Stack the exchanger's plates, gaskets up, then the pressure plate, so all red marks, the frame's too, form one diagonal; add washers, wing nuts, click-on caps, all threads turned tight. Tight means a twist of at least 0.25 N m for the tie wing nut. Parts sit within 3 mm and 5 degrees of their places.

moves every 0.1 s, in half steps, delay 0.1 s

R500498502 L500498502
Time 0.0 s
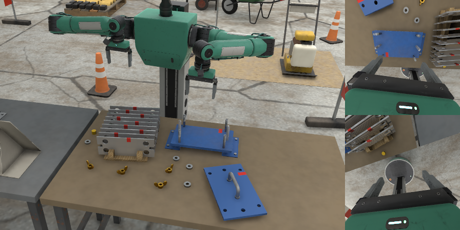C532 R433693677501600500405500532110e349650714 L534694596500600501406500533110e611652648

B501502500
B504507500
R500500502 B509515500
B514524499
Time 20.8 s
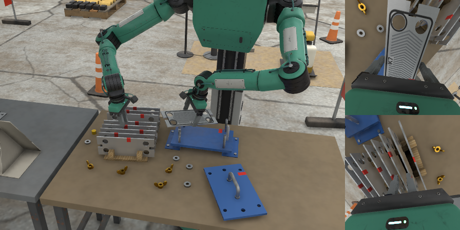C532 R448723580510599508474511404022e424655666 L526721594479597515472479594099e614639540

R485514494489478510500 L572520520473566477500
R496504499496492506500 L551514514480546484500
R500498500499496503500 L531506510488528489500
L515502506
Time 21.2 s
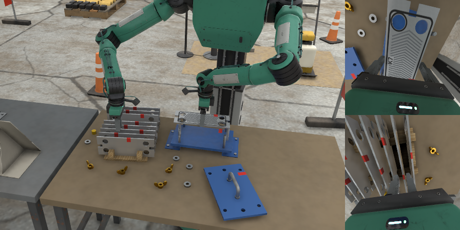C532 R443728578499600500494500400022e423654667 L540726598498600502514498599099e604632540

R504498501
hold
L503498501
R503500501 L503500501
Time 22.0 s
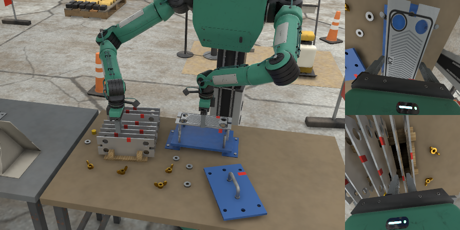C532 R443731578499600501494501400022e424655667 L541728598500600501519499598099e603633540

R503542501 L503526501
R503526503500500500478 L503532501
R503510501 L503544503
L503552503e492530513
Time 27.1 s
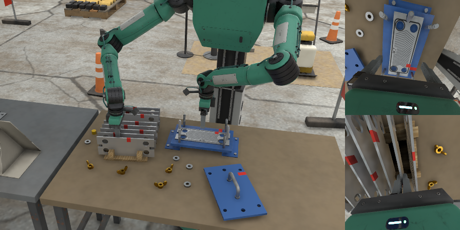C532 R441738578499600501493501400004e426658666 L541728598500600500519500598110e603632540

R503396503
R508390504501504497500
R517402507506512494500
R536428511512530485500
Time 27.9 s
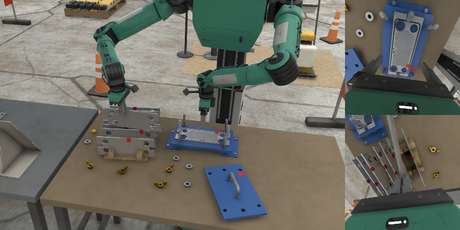C532 R452709581515598511463516409004e422651665 L541728598500600501518499598110e603632540

R584488524531572466500 L458470489519450519500
R584486522529572467500 L444462483527434523500
R585486520529574467500e508516529 L438456481530428526500e561528498
R580484517529570469500 L436454480530426526500e556530502
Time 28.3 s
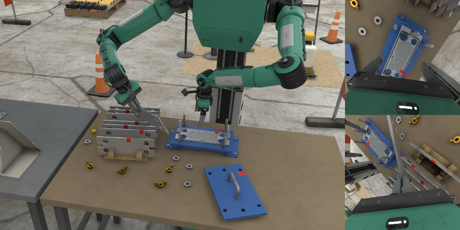C532 R469707585545588516430546445004e425656668 L532722596487598512486486598110e612636539

R573484515528566469500 L435454478531426528500e550540510
R557488512523554475500 L434454474531426528500e546548516
R541492509515538482500 L435452471531424528500e539554521
R523494505508520491500 L435452471531424528500
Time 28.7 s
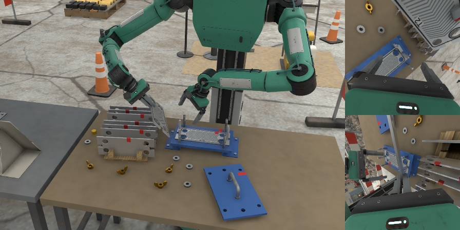C532 R483704588567574505426567491004e426658676 L518713591461590519444460572110e623644541

L435452471531426528500
L437454471530428526500
L444458473527432523500
R503498501 L462468481518450517500e493552536
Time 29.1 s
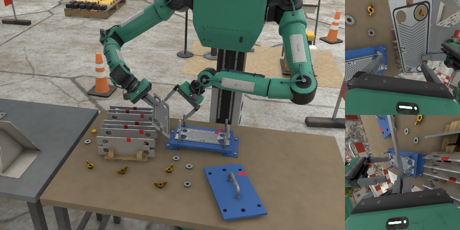C532 R486704589570571502429570500004e426659678 L504703584437577510426437524110e627658548

L478480491510472511500e494528521
R504498501497500499500 L492490496504488507500e497512510
R504498501
hold
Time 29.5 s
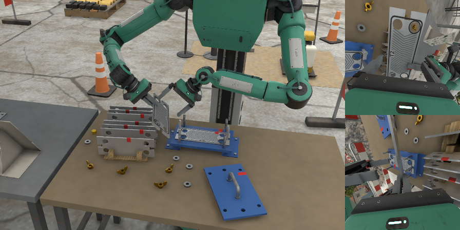C532 R486704589570571501429570500004e426659679 L498699581430571501429430498110e626666553

R503496501500500500500 L503498501498500501500
hold
hold
L492516503502498499500
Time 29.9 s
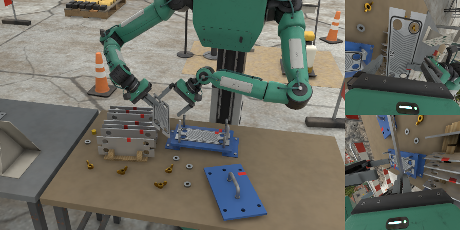C532 R486704589570571501429570500004e426659679 L498699581429571500429429499110e627666553

L482532502
L473538503502498499500
L471534502
L475526502
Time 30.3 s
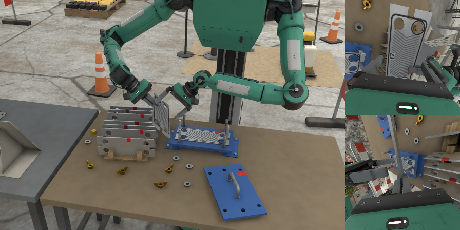C532 R486704589570571501429570500004e426659679 L494704581430571500429430497110e623669556

L486516503
L496506501
L501500502500500500460
L503498501500500500460
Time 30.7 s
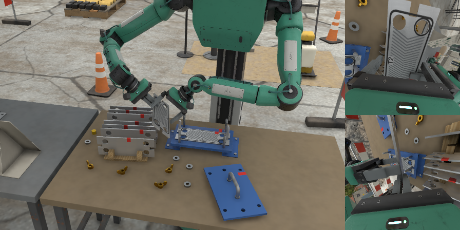C532 R486704589570571501429570500004e426659679 L490708581430571500429430497110e620671558

L503498501500500500460
hold
hold
L503496501500500500460
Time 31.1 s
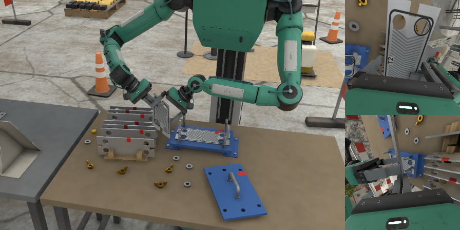C532 R486704589570571501429570500004e426659679 L490708581430571500429430496104e620671558

L504498501500500500490e498492494
L504498501500500500490
L503498501501500502490
hold
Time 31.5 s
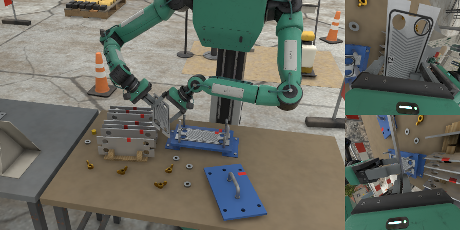C532 R486704589570571501429570499004e426659679 L490708581430571500429430497099e620670557

R503498501500500500518
hold
hold
hold
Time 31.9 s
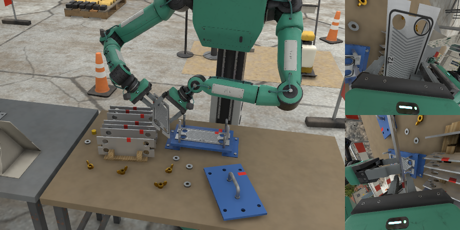C532 R486704589570571502429570500022e426659678 L490708581430571500429430496099e620670557

R501496502
R490484501
R474472505499498503500 L505498502498502501500
R456466513496490506500 L510500505497506497500
R445474525491478510500 L517502507494514496500
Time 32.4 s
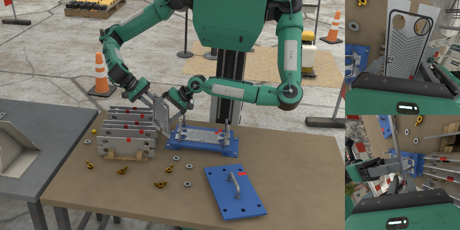C532 R483701589570571502429570499022e425657679 L490709581430571500429430497099e620670557

R443504545483460518500 L535508516486532490500
R446534563477442527500 L555516524478552484500
R448552575472430531500 L572522530473566477500e500416443
R448558577471426533500 L579524532473572476500e490410446
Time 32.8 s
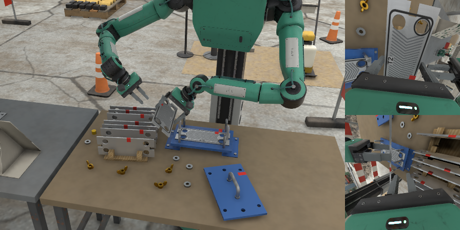C532 R471702597559580511425559471022e421650683 L497711584436576508426436520099e621663551

R444558578469424534500 L581524532470574474500e483416455
R444558576467424534500 L582526531470576474500e474426467
R442556573467424534500 L584526530469576472500e468430473
R446554569469428534500 L584524528469576472500
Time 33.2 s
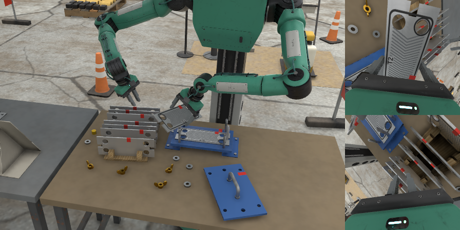C532 R459714613531594516444531424022e419641692 L513717590458589519441457568099e619646542

R452548563472432531500 L583524526468576475500
R457542555476440527500 L582526525468576475500
R472526535483460518500 L577524522470572474500e442458499
R488512519491478510500 L570520518473566477500e440462504
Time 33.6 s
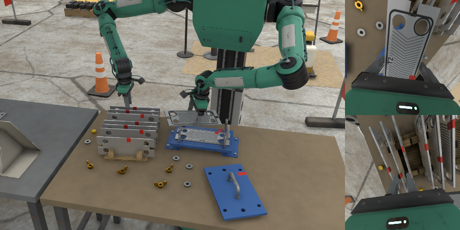C532 R448725626504600505484505401022e417627701 L530723595484598513482484597099e611635539

R496504508 L553512513480548484500e455474505
R501500504499498503500 L535506509488530489500e470484504
R503498501 L518502504494514494500
hold
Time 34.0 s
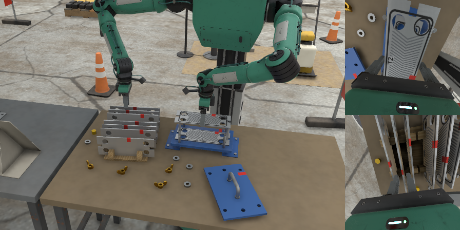C532 R445727629500600500494500400022e416624703 L541726598499600501517499599099e602629540

hold
hold
R503508501 L503508501
R503522501 L503518501
R503542501 L503524501
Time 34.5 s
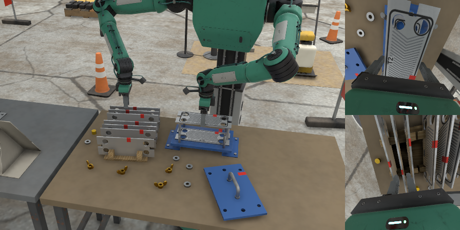C532 R445728629499600500494500400022e416625703 L541727598501600500519500598099e601629540

R503552501500502500500 L503524501
R503546501 L504526501
R504532501500502500478 L504530501
R504516501 L503540501
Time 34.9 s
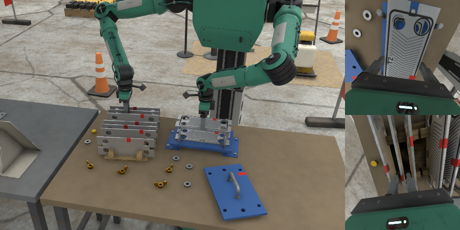C532 R445737629499600501493501400022e418632702 L541733598501600500519500598099e601633541

L503550501
L503556501e494534515
L503552501e494530515
L501538502e496524512
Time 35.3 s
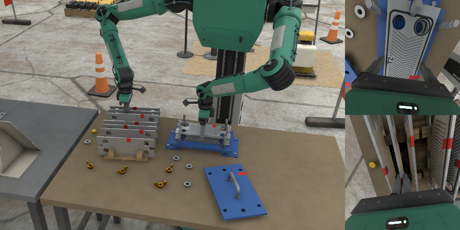C532 R446740629500600501493501400005e419634702 L541743598501600500519499598099e600640544

R503494501 L503526501e496516508
R503478501 L503510501
R503454501 L503502501499500503511
R503420501
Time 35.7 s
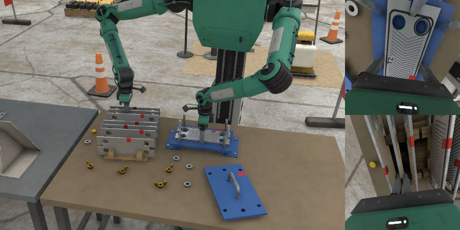C532 R446738629499600501493501400005e418633702 L541749598501600500519500598100e600644545

R502398499 L503500501500500500500
R507390496501504497500 L503498501
R514402491504512494500 L503496501
R530428477513528487500 L503490501
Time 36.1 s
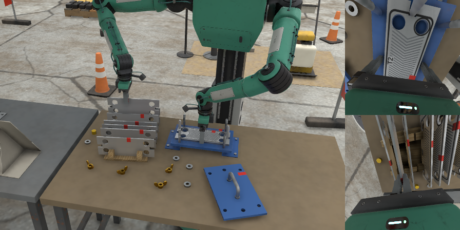C532 R446720628500600501492501400005e416619703 L541749598500600500519500598110e600644545

R550454460520546478500 L503478501
R563474444526562472500 L502450499
R571484436528568469500 L500422500501498502500
R576488432529572467500 L496408499503492503500e511444477
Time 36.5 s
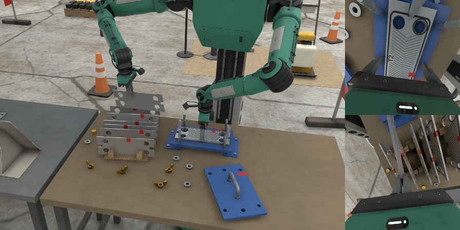C532 R455709620515598512463517409005e416629698 L541744598500600500519500598110e600641544

R578488431529572467500 L487408498508482506500e519446476
R576486432529572469500 L470422491515462512500
R575484430529572469500 L453440486524444519500
R573484429529572467500 L444452483529432524500
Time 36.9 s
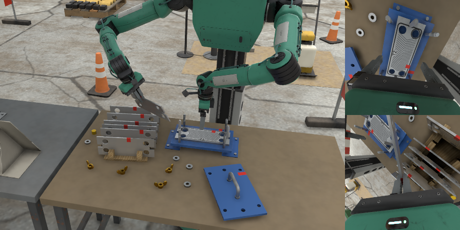C532 R470707606545588516430545444005e421648686 L537726597495600505504495600110e605631539

R567486430528568469500 L438454481530428526500
R553488446521554476500 L435454478531426528500e554536505
R538490464515538482500 L433454477531424528500e549540508
R519494483508520491500 L433454477531424528500e543550515
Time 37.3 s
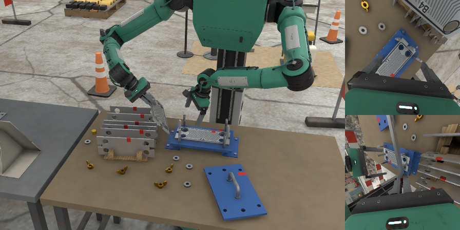C532 R484704591567574505426567491005e426659679 L524716593471594518458471586110e618638539

R509496495 L435454476530426526500
L437454471531426528500
R503498501497500499500 L439454470531428528500
L444458473527432524500
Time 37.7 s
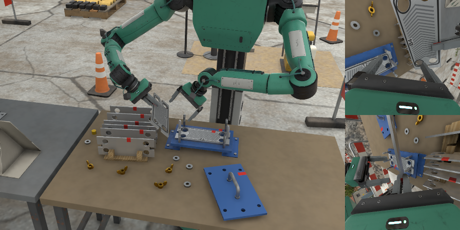C532 R486704589570571502429570500005e427661679 L510707587445582515429445544110e626650543

L450462477524440521500e497566541
R501496502500500500500 L467474484516458516500e493544530
L483484493508478510500
L497494497503490503500
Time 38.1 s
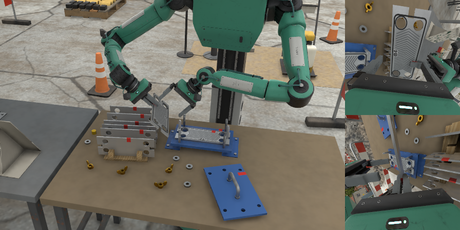C532 R486704589570571501429570499005e427661679 L499699582431572502428431503110e626663551

hold
hold
hold
hold
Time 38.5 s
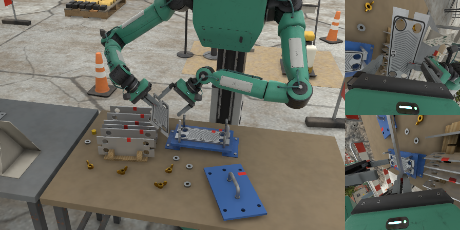C532 R486704589570571501429570500005e427661679 L498699581430571500429430498110e626664552

hold
L494504502
L488512502
L477524501
L469532502498502501500
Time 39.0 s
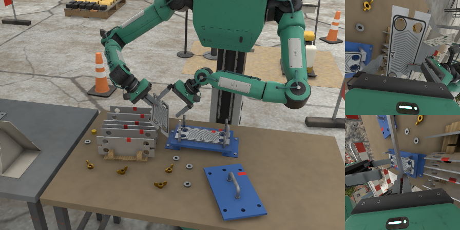C532 R486704589570571501429570500005e427661679 L496701581430571500429430498110e625665553

L468532500
L475524500
L487514500
L497504503500500500460
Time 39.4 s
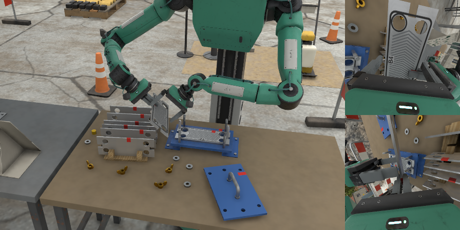C532 R486704589570571501429570500005e427661679 L490707581430571500429430500110e619668555

L503500501500500500460
L503498501500500500460
L503498501500500500490
L503498501500500500490
L503498501500500500490
R505498502500500500517
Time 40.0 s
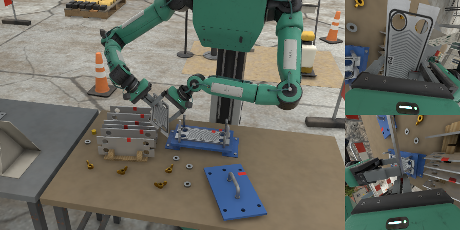C532 R486704589570571501429570500005e427661679 L489707581430571500429430500099e618668556

hold
hold
hold
R498496501
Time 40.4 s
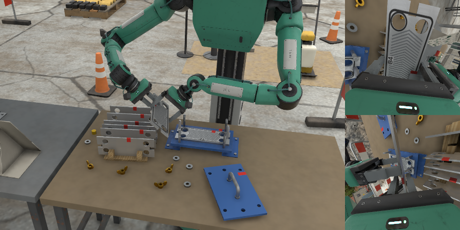C532 R486704589570571502429570500022e427661679 L489708581430571501429430500099e618668556

R488484502
R475472502499498503500
R457468504496490506500 L510500503497506499500e501488489
R443474507491478510500 L518504509494514496500e504476482
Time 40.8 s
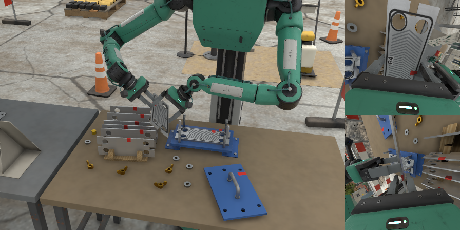C532 R482700589570572502428570498022e426659679 L489708581430571501429430500099e618668556

R440504510483460518500 L537510517486532490500e507454466
R445536512477442527500 L557516525480550484500e505432454
R446554516472430531500 L574524530473566477500
R442558516469426534500 L581528532470572474500
